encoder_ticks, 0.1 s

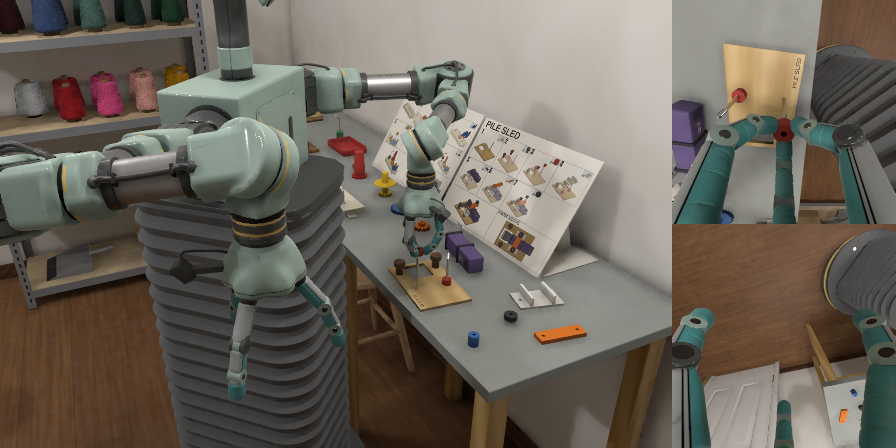R joints 7 100 6 115 -116 119 75, 327 -484 290, 0 0 -100, 0 100 0, 142, tips 0 -82 147, 71 41 147, -71 41 147. L joints 91 35 -106 130 -127 92 -35, 361 125 116, 0 -1 -100, -25 -97 1, 15, tips 0 16 146, 14 -7 146, -13 -7 146. Torso joints 413. Base. Camera 624 -986 732, -34 83 -44, 93 37 -3
2123,3191,2112,3353,732,3401,2903,142,0,-82,147,71,41,147,-71,41,147,3087,2443,844,3530,604,3098,1645,15,0,16,146,14,-7,146,-13,-7,146,413,0,0,2048

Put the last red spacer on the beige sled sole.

2123,3191,2111,3352,732,3401,2903,142,0,-82,147,71,41,147,-71,41,147,3078,2441,838,3527,593,3093,1649,0,1,2,139,-8,6,131,8,1,134,413,0,0,2048
